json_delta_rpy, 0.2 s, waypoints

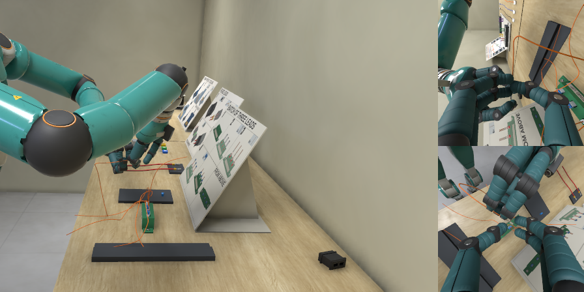R 450 -36 168, -20 53 -83, 53 77 36, 11, tips 0 -15 146, 12 14 146, -12 13 146. L 417 -41 165, 37 -89 -25, -2 26 -97, 0, tips 0 7 130, 12 -4 132, -12 -4 132. Base. Camera 421 -1020 435, 21 95 -22, 98 -19 9

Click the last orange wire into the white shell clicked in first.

{"right": {"position": {"x": 0.6, "y": -0.1, "z": 0.6}, "thumb": {"thumb_x": 0.0, "thumb_y": -0.1, "thumb_z": 0.0}, "index": {"index_x": 0.0, "index_y": 0.1, "index_z": 0.0}, "middle": {"middle_x": 0.0, "middle_y": 0.2, "middle_z": 0.0}}, "left": {"position": {"x": 0.0, "y": 0.2, "z": 0.2}, "thumb": {"thumb_x": 0.0, "thumb_y": -4.1, "thumb_z": -2.7}, "index": {"index_x": 0.0, "index_y": 3.9, "index_z": -2.6}, "middle": {"middle_x": 0.0, "middle_y": 4.2, "middle_z": -2.9}}, "base": {"forward": 0.2, "left": 0.1, "turn_left": 0.0}}
